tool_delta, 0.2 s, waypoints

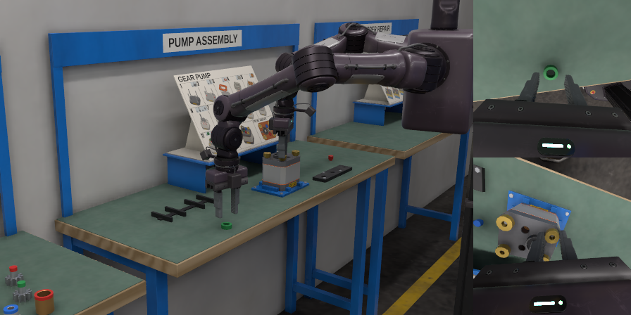R 152 461 1800, 0 100 0, -26 0 -97, 24. L -24 546 1489, 0 100 0, 79 0 61, 43. Base. Camera 1444, 0 26 97, 100 -1 0

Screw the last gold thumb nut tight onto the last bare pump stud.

R499500500499500512515 L500500500 B500500500
